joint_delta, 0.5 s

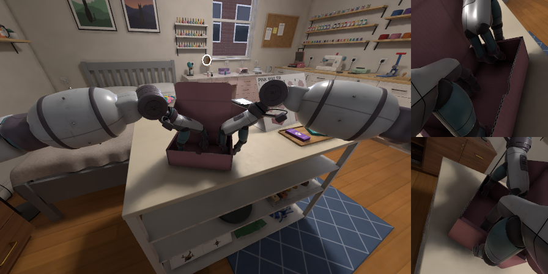R joints 129 49 -84 104 111 -64 -34, 725 -92 844, -1 1 -100, 9 100 0, 3, tips 21 48 152, 29 71 154, 5 71 153. L joints 125 49 -81 113 81 -59 14, 742 61 838, 3 -2 -100, -62 78 -3, 81, tips 22 -8 153, 30 -109 154, 6 -110 154. Torso joints 218. Base. Head 1 32. Camera 287 2 1183, 85 2 -53, 2 -100 0

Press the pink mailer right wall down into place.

R497495503459541457402497t504531486i500477490m501489495 L512485485526430485623501t500500500i500500500m500500500 B500500500 E500500
